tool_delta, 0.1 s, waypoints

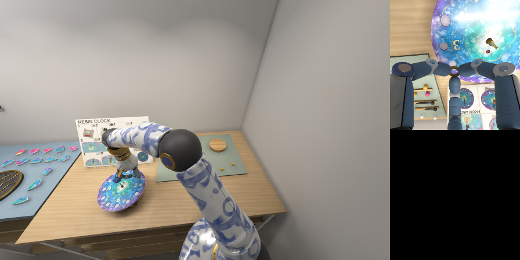R -300 581 353, 0 100 1, -87 0 49, 14, tips 0 -16 133, 12 7 133, -13 7 133. Base. Camera 705, 0 64 77, 100 0 0

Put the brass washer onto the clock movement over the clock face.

R525518500500501495486t500503498i495497497m505498497 B500500500
